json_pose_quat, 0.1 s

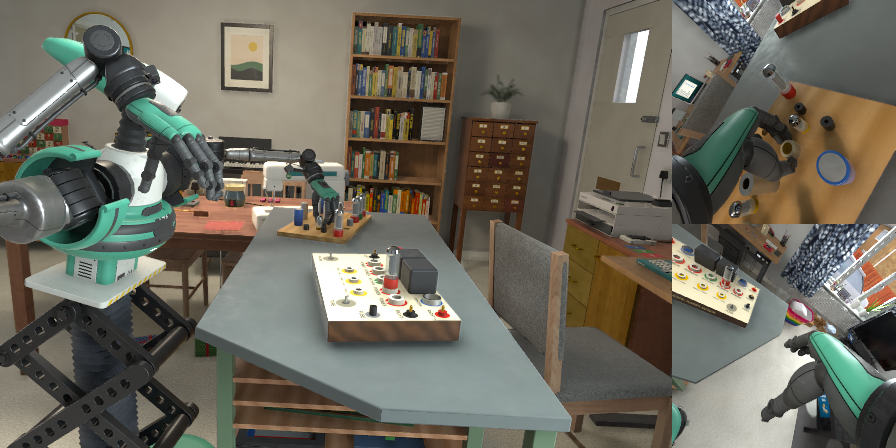R 341 -327 290, 1 0 -100, 100 0 1, 96, tips 15 -12 123, 21 106 124, 4 106 125, -13 107 122, -28 104 102. L 412 582 37, -1 -1 -100, -81 58 0, 29, tips 15 -24 124, 24 -68 126, 6 -69 125, -10 -40 66, -22 -40 59. Base. Camera 684 -1038 433, -13 96 -24, 99 15 5
{"right": {"position": [0.341, -0.327, 0.290], "rotation": [0.003, 0.707, 0.707, 0.002], "gripper": 0.096, "thumb": [0.015, -0.012, 0.123], "index": [0.021, 0.106, 0.124], "middle": [0.004, 0.106, 0.125], "ring": [-0.013, 0.107, 0.122], "little": [-0.028, 0.104, 0.102]}, "left": {"position": [0.412, 0.582, 0.037], "rotation": [0.005, 0.458, -0.889, 0.002], "gripper": 0.029, "thumb": [0.015, -0.024, 0.124], "index": [0.024, -0.068, 0.126], "middle": [0.006, -0.069, 0.125], "ring": [-0.010, -0.040, 0.066], "little": [-0.022, -0.040, 0.059]}, "base": [0.000, 0.000, 0.000]}

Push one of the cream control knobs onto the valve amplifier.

{"left": {"position": [0.412, 0.582, 0.034], "gripper": 0.023, "thumb": [0.015, -0.026, 0.124], "index": [0.024, -0.064, 0.126], "middle": [0.006, -0.064, 0.125], "ring": [-0.010, -0.040, 0.065], "little": [-0.021, -0.040, 0.060]}}
